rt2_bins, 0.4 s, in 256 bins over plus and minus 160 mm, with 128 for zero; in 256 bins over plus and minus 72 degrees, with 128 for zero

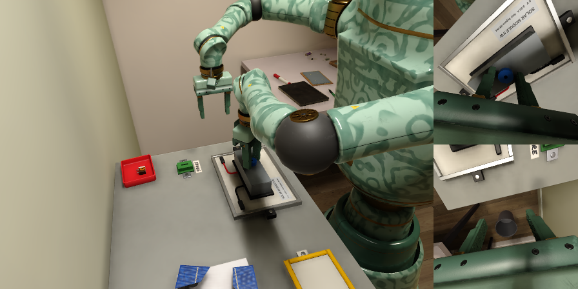R 453 -276 114, 0 0 -100, 100 6 0, 71. L 389 -62 71, 0 0 -100, 73 69 0, 36. Base. Camera 562 556 576, -11 -81 -57, -98 17 -6

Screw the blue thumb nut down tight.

0 128 128 128 128 128 128 91 128 128 128 128 128 219 171 128 128 128
